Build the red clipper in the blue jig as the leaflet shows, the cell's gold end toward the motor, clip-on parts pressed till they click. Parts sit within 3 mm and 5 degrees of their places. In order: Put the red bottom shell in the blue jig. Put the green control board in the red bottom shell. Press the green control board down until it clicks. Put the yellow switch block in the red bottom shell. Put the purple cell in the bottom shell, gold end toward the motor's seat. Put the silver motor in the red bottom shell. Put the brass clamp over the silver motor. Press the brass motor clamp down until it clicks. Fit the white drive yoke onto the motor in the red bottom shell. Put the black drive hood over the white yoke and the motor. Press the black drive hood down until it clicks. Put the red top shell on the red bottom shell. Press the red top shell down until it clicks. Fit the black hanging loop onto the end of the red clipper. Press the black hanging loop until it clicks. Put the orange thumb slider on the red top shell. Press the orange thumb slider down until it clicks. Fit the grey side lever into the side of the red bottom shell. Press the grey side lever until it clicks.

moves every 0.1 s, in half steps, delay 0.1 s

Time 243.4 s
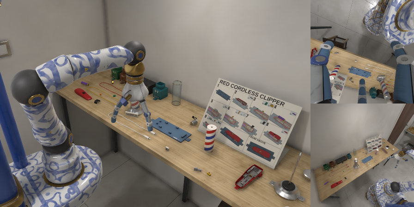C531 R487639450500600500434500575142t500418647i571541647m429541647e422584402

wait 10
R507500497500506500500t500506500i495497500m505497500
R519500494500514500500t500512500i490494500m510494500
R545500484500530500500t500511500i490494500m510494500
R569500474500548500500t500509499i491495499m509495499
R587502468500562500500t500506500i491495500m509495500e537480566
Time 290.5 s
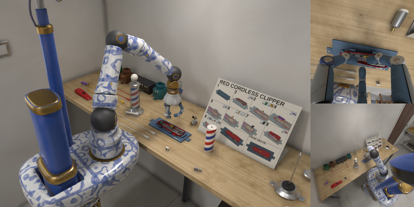C531 R525697548500600501550501414024t500480633i517510632m483510632e461591525

R468448646500470500500
R460476640500470500500
R452492630502472501500
R443500619502470501500
R435502608502470501500
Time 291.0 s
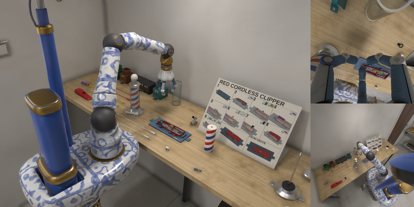C531 R516684584500600500571500430024t500480633i517510632m483510632e457598534

R426502597502470501500
R416502588502470501500e474532528
R406502577503470499500e467526523
R399500566503472499500e464520517
R391500556502472501500e460516512
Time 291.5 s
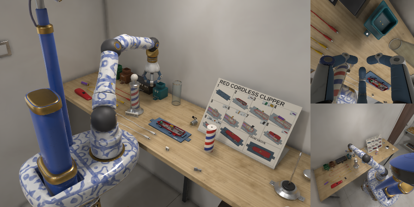C531 R495684609500600500588500452024t500480633i517510632m483510632e451607543

R382500548502470501500e457514507
R373502537502470501500e451508501
R364506525500470500500
R358520517500472500500
R352546508500472500500
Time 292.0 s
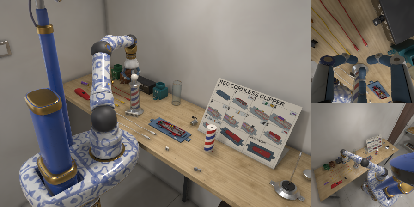C531 R462685621500600500598500478024t500480633i517510632m483510632e438610544

R365568499501474503500
R390580495501480503500
R429570495502488501500
R466544496
R489520498
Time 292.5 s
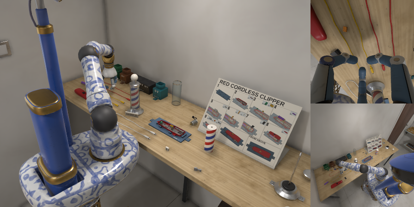C531 R430701621500600500600500498024t500480633i517510632m483510632e424616543

hold
hold
hold
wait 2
R503498499
hold
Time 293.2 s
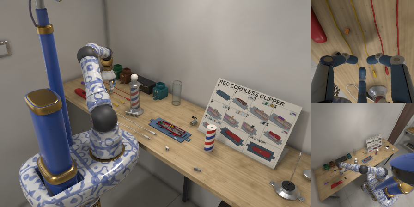C531 R429704621500600501600500498024t500480633i517510632m483510632e423616543

hold
hold
B500501500
B499505500
B499511500
B498516500
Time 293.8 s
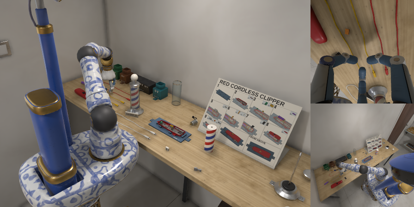C531 R428704621500600501600500498024t500480633i517510632m483510632e423616544

B497521500
B496526500
B496531500
B496535500
B495538499
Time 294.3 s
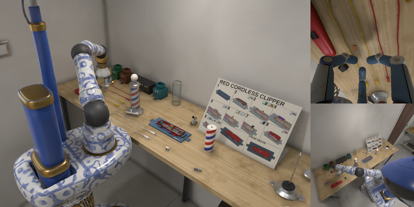C531 R418704631500600501600500498024t500480633i517510632m483510632e414616552

B495540499
B494541500
B494542500
B494543500
B495542500
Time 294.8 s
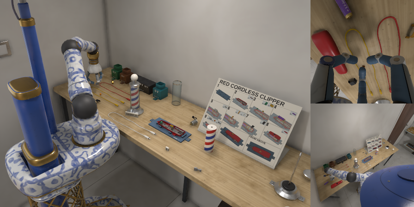C531 R402704645500600501600500498024t500480633i517510632m483510632e397616567

B495541500
B495539499
B495536499
B496533500
B496529500
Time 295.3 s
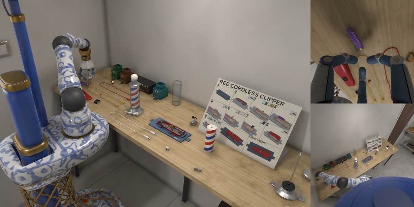C531 R386704659500600500600500498024t500480633i517510632m483510632e381616581

B497524500
B498519500
B498514500
B499509500
hold
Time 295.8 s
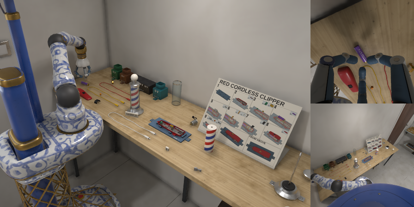C531 R378704667500600500600500498024t500480633i517510632m483510632e372616589

hold
hold
hold
hold
hold
R499508494t500497499i503502500m497502500
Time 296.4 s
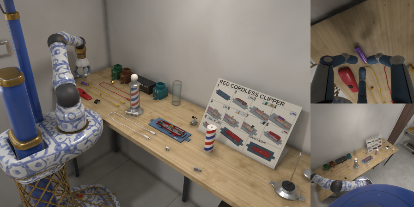C531 R378704667500600501600500498024t500480633i517510632m483510632e372616590

R500522490500502500500t500495499i505503500m495503500
R499542487t500496500i504502500
R498554489
R498548492
R499530497
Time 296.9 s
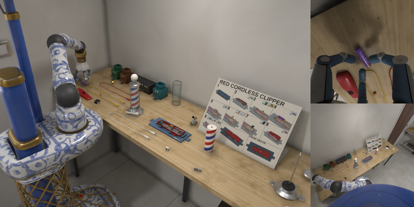C531 R377712665500600500600500497034t500475632i522512632m478513632e370618590

R501512498
hold
hold
hold
Rt500506500i496498500m504497500
hold
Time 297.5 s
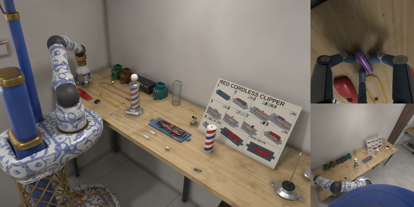C531 R377716664500600501600500497034t500475633i522512632m478513632e370619591

Rt500505500i496498500
Rt500503500i496498500m504498500
Rt500498500i499499500m501500500
Rt500500498i497498498m503499498
Rt500502497i494497496m505497496
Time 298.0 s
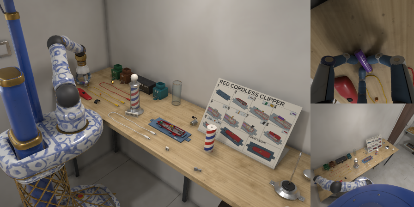C531 R377716664500600501600500497024t500480633i518510633m482510632e370619591

Rt500504497i493496495m506497496
R500494500
R500482500t500504498i493496496m506498497
R507456497
R513422492500502500500t500504499
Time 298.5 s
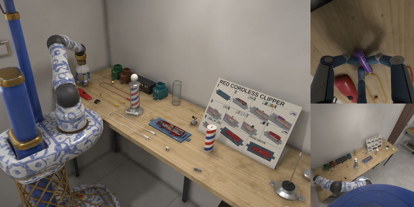C531 R377713664500600500600500497020t500482631i517510632m485506630e370618591

R534396479m505501498
R564386464i493495496
R593382450498502499500
R613382441498504499500e543428445
R622382438498504499500e546438447
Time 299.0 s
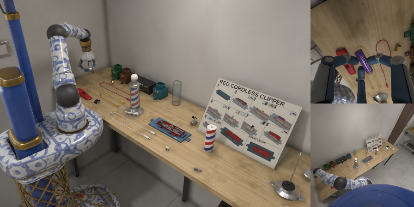C531 R393685656500600501600500495020t500483632i517510632m485506630e377602580

R627382439498504499500
R628382440498504499500
R627382442
R628394440497504501500
R627418442
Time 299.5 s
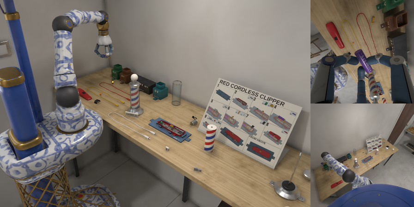C531 R427654640500600501600500492019t500483632i517510632m485506630e391588567

R627446442498504499500
R627472439498504499500
R622492435498504499500e540502501
R618500433e541506504
R615502428498504499500t500503498m505502499e545506502
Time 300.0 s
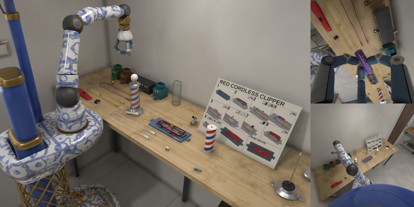C531 R460644624499600501599501489019t500483632i517510632m485506630e404586564

R611506426e546506500
R607524421501504498500e546506497
R601550416
R594574409498504499500
R590592404498504499500
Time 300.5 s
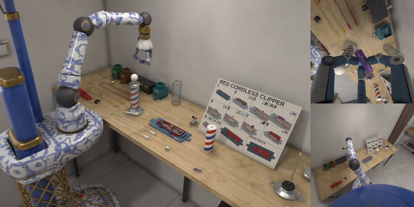C531 R489652603499600501599501486019t500483631i517510632m485506631e417588564

R583600397
R575602387499504497500
R566604378
R559604371501504498500e560524490
R549604361
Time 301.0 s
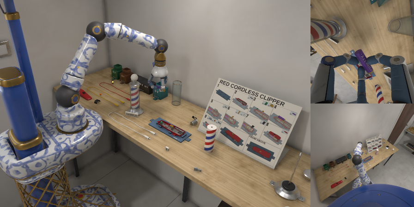C531 R510679573499600500598501483019t500483631i517510632m485506631e432592563

R540604353499504497500
R527598366m505503498
R517590393498502499500
R507570430m504500497
R503542468
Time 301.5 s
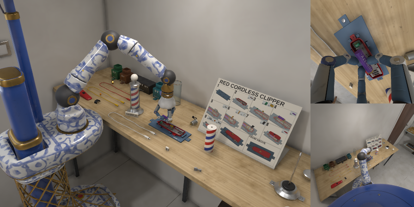C531 R519705539499600500598501480019t500483631i517510632m486506631e450600556

R500520490
hold
hold
hold
R499500509500496500500
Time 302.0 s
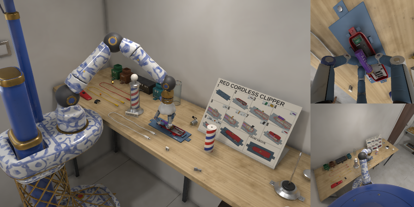C531 R519709537500600500598500480019t500483631i517510632m485506630e453603555

R500500514500490500500
R501498513
hold
R499500502
hold
hold
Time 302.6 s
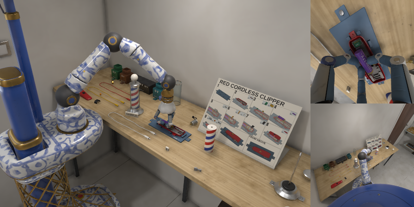C531 R519709539500600500599500484019t500483631i517510632m485506630e453602555

hold
R500500500497500498500
R500500500493500493500
R500500500493498493500
R498504499
R500506500
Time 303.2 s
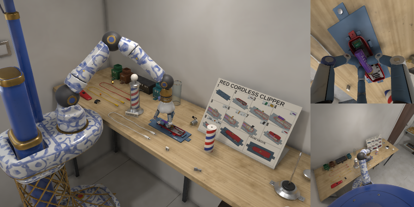C531 R519709539504600496599496485019t500483631i517510632m485506630e451602557

R500504500
R499502502502502501500
R500502500504502505500
R501504498505500506500
R501508498
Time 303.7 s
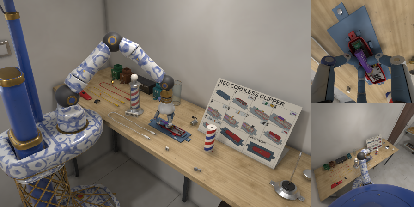C531 R519710539502600498599498484019t500483631i517510632m485506630e452603557

R500506500503500502500
R500502500
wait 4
R498502499
hold
R500500500
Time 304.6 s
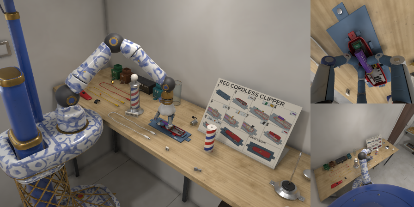C531 R519712539500600500599500484019t500483631i517510632m485506630e454603555

Rm504501499
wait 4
Ri494496497
Rt500501499i497498498m502501499
Rt500499500i500500501m499500500
Ri501500500m499501500
Rt500498500i501501500m498501500
R498500499t500497500i502501500m498502500
Ri502501500m498502500
R500500500498500499500i502501500
hold
R500490500t500499500i500499500m498502501
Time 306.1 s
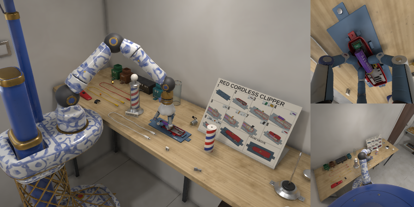C531 R519712539500600499599499484026t500479631i520512632m483508630e454603556

R500480500t500498501m498503502
R504480501
R512488501i499500501
R522494500m499501501
R530498501502500501500
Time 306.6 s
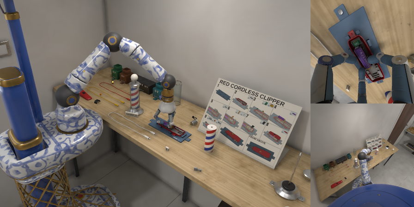C531 R520708539501600499599499484029t500477632i520511632m481510632e453602555

R526502501
R517506500
R507508500m500501500
R502512501
R500514500
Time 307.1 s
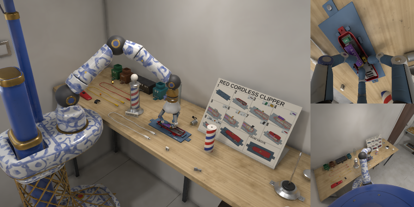C531 R525709539500600500599500485029t500478632i519511633m481511632e457606555

R498514499
R497516501t500499502
R497518501
Rt500498503m499501502
hold
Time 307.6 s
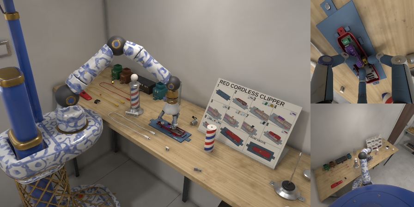C531 R525710539500600500599500484028t500479630i519511633m481511630e457607555

R500516500t500497504m498500503
Rt500497505m498500504
hold
Rm498500505
Rt500496506
Rm497501505
hold
Rt500495505
Rm496501504
Rt500494505
Rm496501505
Rm495502505
Rm495502505
Rt500494506
hold
Rt500493506m494502505
Rm494503505
hold
hold
Rt500492506m493503505
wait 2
Rm493504506
Rt500492506m492504506
hold
Rt500491506
Rm492505506
Rm491505506
hold
R497516501t500487507i503502500m488507506
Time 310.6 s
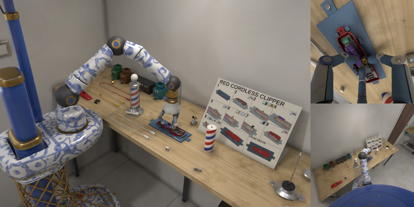C531 R525710539500600499599500485028t500478632i519511633m481510632e457607555

R497506501t500484506i505503500m485509505
R499494504500502500500t500483506m484510505
R508476517499512497500m496503500
R520464535496526495500t500491503m505497497
R542472555492548490500t500505497m508496496
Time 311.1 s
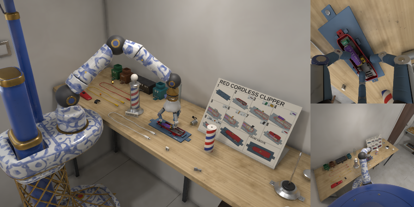C531 R526706542501600499598499478053t500461638i524514633m468518636e456606556

R564490566489568488500t500510495m506497497
R586500554490580483500t500509495
R599504532490582479500
R592506507495570479500t500502499
R572512491497550483500
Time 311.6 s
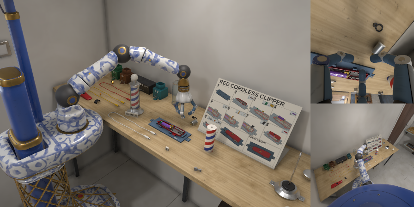C531 R547704554509599487564484425042t500471633i524514633m475515633e461621566

R542516488498528489500
R517518492499510494500
R504512498
R501504498501500498500
hold
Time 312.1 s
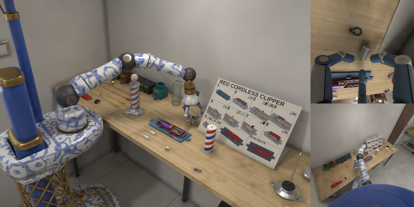C531 R555707553513598483548479415041t500471633i524514633m475515633e467631564

hold
R504504498
R508508496
R512516493
R512522493
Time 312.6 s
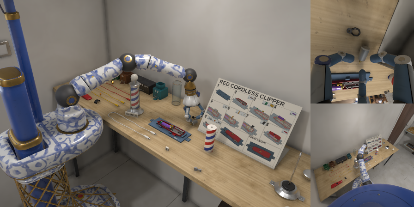C531 R556708552513598484548479415041t500471633i524514633m475515633e468632564

R509526494
R506526495
R503520495
R502512497
hold
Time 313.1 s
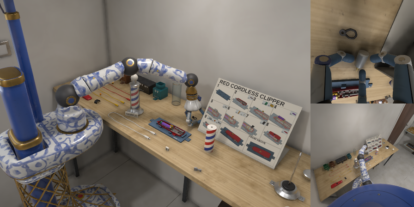C531 R558715551513598484548479415041t500471633i524514633m475515633e470636562

hold
R500500500
hold
Rt500503500i497498500m503498500
Rt500505500i495497500m504497500
Rt500505500m504497500
Rt500504500i495497500m505497500
Rt500503500i496497500m505498500
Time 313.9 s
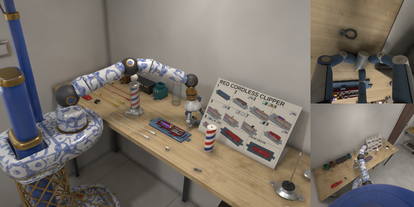C531 R558715551513598484548479415033t500476633i520512633m479512633e470636562

Rt500503500m504498500
Rt500500499i497498498m502499498
Rt500503497i494496495m505497496
Rt500505496i491495493m507495494
R499494502t500503498i496497497m503498498
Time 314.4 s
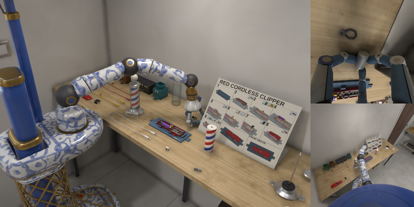C531 R558715551513598484548479415025t500477632i517510632m484510632e470636562

R496488502t500505498i496495498m503497499e495496507
R493476503500498500500i498495499e492488509
R488468507499496502500m502497500e486480510
R478460511499488502500e480466515
R467456509498480503500t500506497i497495498m502497499
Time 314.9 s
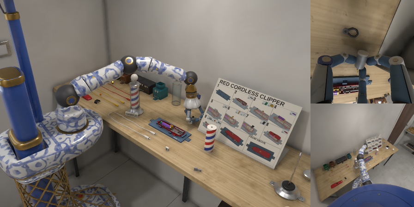C531 R556711552513598484549479415023t500477633i514510632m485509631e469634564

R459460503497464508500t500507496i497494497m503496497
R460470495497450512500t500508496i496493496m504495497
R465482483499436516500
R470490472500424517500t500508495
R476494464502418518500i496492495
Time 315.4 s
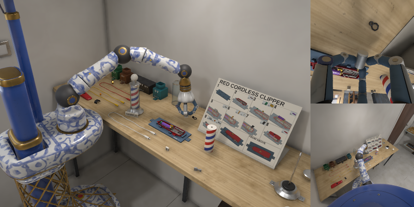C531 R547702551511598487579483441022t500477633i514510632m486509631e461620565

R479498464503416517500i496492496m503495498
R479500464504414515500
R477500463505416513500e507478458
R479502464507422512500
R482508466506432509500
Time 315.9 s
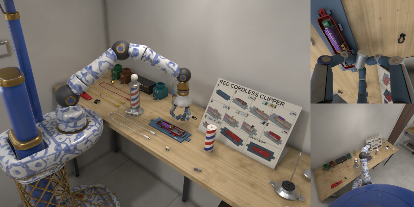C531 R540702542504600495599497514022t500477633i514510632m486509631e462612553

R483516469504446505500
R483522471502460504500
R484522477501472503500i497491496m502495498
R489520480500482500500
R492514487500488500500t500507496i499493497m500496499
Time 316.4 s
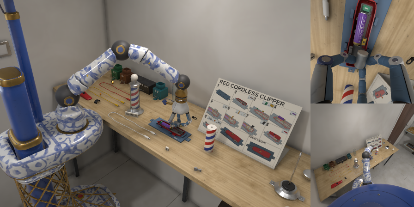C531 R536706534500600499582500557022t500477633i514509632m486508632e463609545

R494510491500494500500i499494498m499497499
Rt500507496
hold
Rt500508496
hold
hold
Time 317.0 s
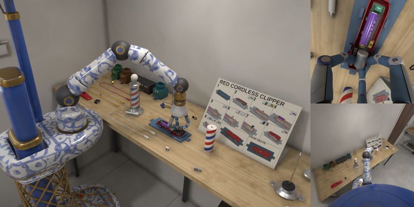C531 R534709532500600499579500561023t500477633i515509632m485508631e464609544

R498502499496506495500
R497506498492512490500
R497508498493510493500
R498506499
R500506500t500508495m501496499
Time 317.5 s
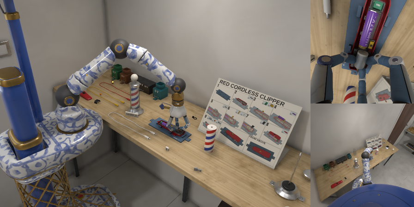C531 R534710531505600495583499556023t500477633i514510632m485508631e462608547

hold
R499502502503500502500
R500502500505500506500
R499502497507500507500
R501504498
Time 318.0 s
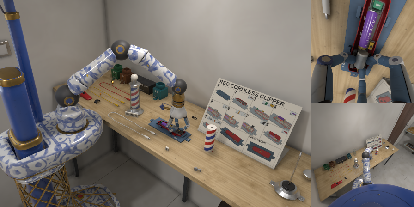C531 R534711531502600498583500556023t500477632i515510632m485508632e463609546

R501502498503500502500
R500498500500500500500i498492496m502495498
hold
hold
R500500500t500509495i498492497
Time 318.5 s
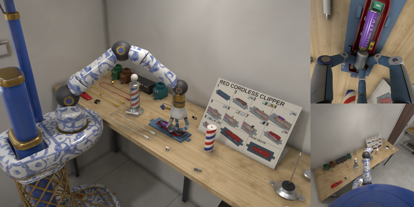C531 R534711531501600499583500556023t500477632i514509632m485508632e464609545

hold
hold
Rt500507496i498493498m501496499
Rt500503498i499497499m501498499
Rt500499500i501500500m499500500
